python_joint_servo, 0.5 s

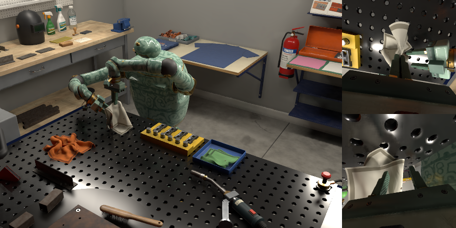R joints 93 39 -70 101 -83 96 -94, 459 -58 66, -44 63 -64, -82 -57 0, 50. L joints 146 12 -106 92 155 -99 103, 493 7 170, 7 0 -100, -1 -100 0, 2. Torso joints 172. Base. Camera 1786 1235 1026, -74 -49 -47, -56 83 1
right.servo_j([1.620, 0.679, -1.230, 1.759, -1.450, 1.677, -1.634])
right.gripper.move(0.050)
left.servo_j([2.557, 0.201, -1.846, 1.603, 2.706, -1.729, 1.800])
left.gripper.move(0.002)
torso.move(0.172)
base.move(0.000, 0.000, 0.000)

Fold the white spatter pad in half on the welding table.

right.servo_j([1.575, 0.650, -1.241, 1.802, -1.475, 1.602, -1.569])
left.gripper.move(0.000)
